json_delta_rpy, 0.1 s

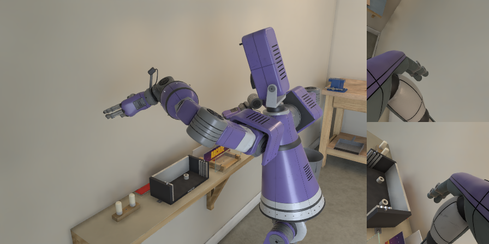R 391 -211 263, 36 11 -93, 56 77 31, 96, tips 15 -12 123, 23 106 124, 6 106 125, -10 40 66. L 464 426 558, 95 -12 -30, -2 -95 30, 96, tips 15 12 123, 23 -106 124, 6 -106 125, -10 -40 66. Base. Camera -498 1185 941, 60 -71 -36, -77 -64 -3

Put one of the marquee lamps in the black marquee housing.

{"left": {"position": {"x": 0.9, "y": -2.0, "z": -2.9}, "rotation": {"roll": -1.1, "pitch": 0.0, "yaw": -0.5}}}
